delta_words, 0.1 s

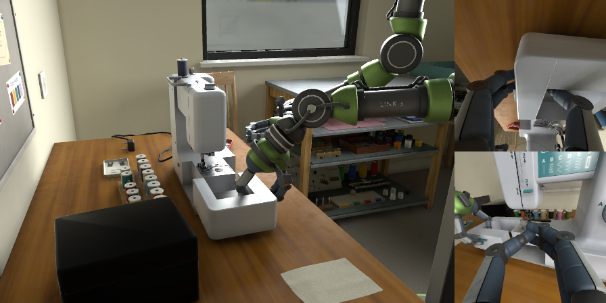R 64 296 950, -80 7 -60, -60 0 80, 0, tips 0 0 142, 12 2 145, -12 2 145. L 71 373 742, -10 95 29, -95 -1 -30, 32, tips 0 24 144, 12 -25 146, -12 -25 146. Base. Camera 433, 0 34 94, 100 0 0

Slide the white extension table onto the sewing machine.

R right 0 open 1t500518488i500484491m500484492 L left 2 up 1 away 6 tipaway 0 close 15t500474489i500522493m500522493
